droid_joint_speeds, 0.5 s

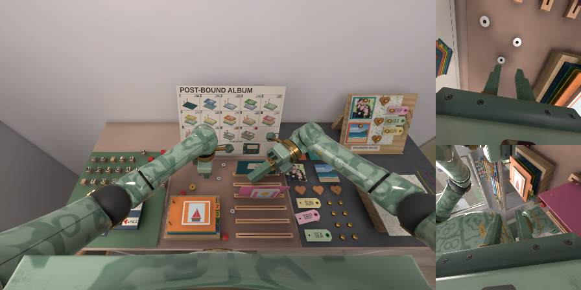R joints 35 36 -51 82 150 -102 24, 344 -105 973, -47 81 -34, 17 -29 -94, 26. L joints 36 4 -52 70 64 -111 -8, 432 44 839, -2 1 -100, -100 0 2, 28. Torso joints 445. Base. Head 0 54. Camera 108 0 1472, 58 0 -81, 0 -100 0

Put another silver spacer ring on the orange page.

[0.00, 0.00, 0.00, 0.00, 0.00, 0.00, 0.00, 0.76, 0.08, -0.08, -0.01, -0.24, -0.06, 0.15, -0.13, 0.75, 0.000, 0.000, 0.000, 0.000, 0.00, 0.00]
